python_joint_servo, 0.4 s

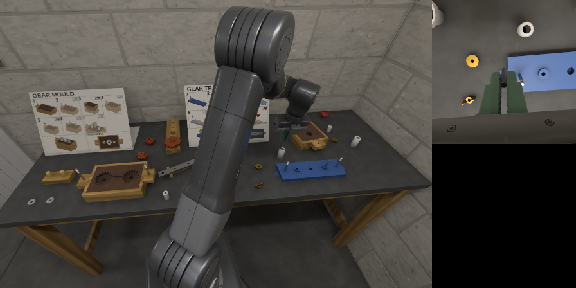R joints 49 39 76 8 57 -42, 403 -449 178, 17 -3 -98, -18 -98 0, 6. Torso joints 458. Base. Camera -89 -25 705, 70 -20 -69, -27 -96 0
arm.servo_j([0.847, 0.677, 1.331, 0.131, 0.999, -0.733])
arm.gripper.move(0.006)
torso.move(0.458)
base.move(0.000, 0.000, 0.000)

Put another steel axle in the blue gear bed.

arm.servo_j([0.991, 0.790, 1.250, 0.150, 0.985, -0.888])
arm.gripper.move(0.000)
